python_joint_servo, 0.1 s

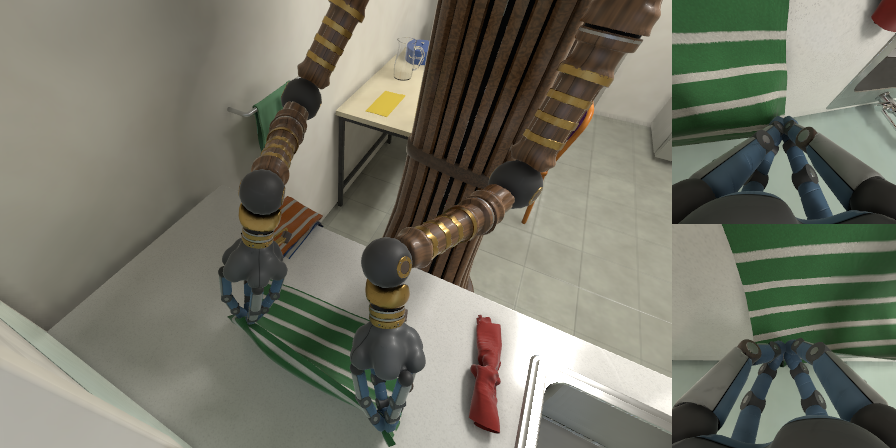R joints 34 31 -66 89 19 -79 -19, 775 -108 1025, 40 7 -91, 52 80 29, 2, tips 0 -10 179, 12 3 181, 2 12 181, -12 -2 180. L joints -6 14 -8 90 -29 -81 -18, 763 235 1026, 47 41 -79, -81 55 -20, 3, tips 0 8 183, 9 -1 183, -1 -14 183, -8 -2 183. Torso joints 636. Camera 936 250 1701, -53 -40 -75, -61 79 0
right.servo_j([0.594, 0.550, -1.159, 1.553, 0.329, -1.378, -0.340])
right.gripper.move(0.002)
right.move_thumb(0.000, -0.010, 0.179)
right.move_index(0.012, 0.003, 0.181)
right.move_middle(0.002, 0.012, 0.181)
right.move_ring(-0.012, -0.002, 0.180)
left.servo_j([-0.111, 0.247, -0.132, 1.571, -0.509, -1.414, -0.307])
left.gripper.move(0.003)
left.move_thumb(0.000, 0.008, 0.183)
left.move_index(0.009, -0.001, 0.183)
left.move_middle(-0.001, -0.014, 0.183)
left.move_ring(-0.008, -0.002, 0.183)
torso.move(0.636)

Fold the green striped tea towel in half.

right.servo_j([0.569, 0.564, -1.144, 1.522, 0.331, -1.367, -0.322])
right.gripper.move(0.000)
right.move_thumb(0.000, 0.007, 0.169)
right.move_index(-0.017, 0.000, 0.164)
right.move_middle(0.000, -0.015, 0.164)
right.move_ring(0.013, 0.000, 0.165)
left.servo_j([-0.105, 0.269, -0.129, 1.534, -0.499, -1.389, -0.314])
left.gripper.move(0.000)
left.move_thumb(0.000, -0.015, 0.170)
left.move_index(-0.023, 0.000, 0.165)
left.move_middle(0.000, 0.018, 0.162)
left.move_ring(0.023, 0.000, 0.165)
